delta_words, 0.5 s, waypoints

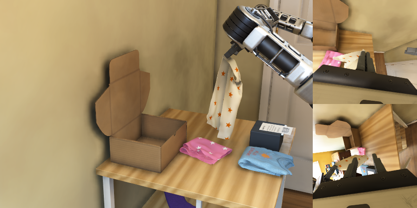R 344 332 1629, -58 69 -43, 30 67 68, 44. L 272 304 1398, -48 69 54, 61 -17 77, 2. Base. Camera 652, 0 34 94, 100 0 0

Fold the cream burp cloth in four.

R left 9 down 31 near 15 tipnear 16 ccw 7 tipleft 1 close 1 L right 1 near 1 cw 1 close 1 B500500500
